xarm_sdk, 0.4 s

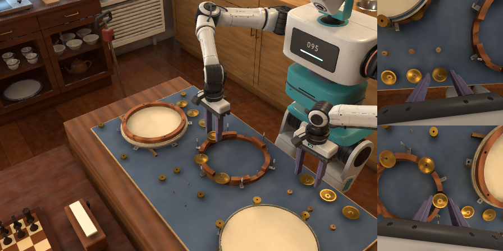R 482 -114 53, 0 0 -100, 4 -100 0, 49. L 350 230 37, 0 0 -100, 12 -99 0, 64. Base. Camera 1104 763 953, -40 -67 -62, -84 54 -5
right.set_servo_cartesian([482.0, -113.9, 53.3, 179.9, -0.2, 2.1])
right.set_gripper_position(325)
left.set_servo_cartesian([349.7, 230.3, 37.4, 179.9, 0.1, 6.9])
left.set_gripper_position(424)
base.move(0.0, 0.0, 0.0)

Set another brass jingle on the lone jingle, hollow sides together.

right.set_servo_cartesian([482.0, -114.0, 41.6, 179.9, -0.2, 2.0])
right.set_gripper_position(285)
left.set_servo_cartesian([349.6, 230.1, 30.9, 179.9, 0.0, 6.8])
